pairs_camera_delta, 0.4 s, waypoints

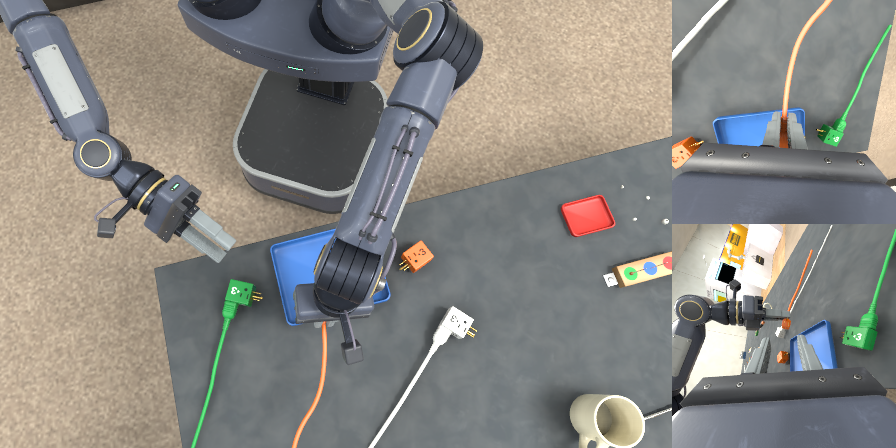R -181 37 770, 77 62 13, -49 45 75, 38. L -20 158 806, -16 45 88, -98 5 -20, 10. Camera 936, -1 -29 -96

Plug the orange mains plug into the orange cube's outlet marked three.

R: position x=+0 y=+0 z=+0 | L: position x=-22 y=-25 z=-7 rotation rx=+8.0 ry=-12.6 rz=-21.8 grip=-9
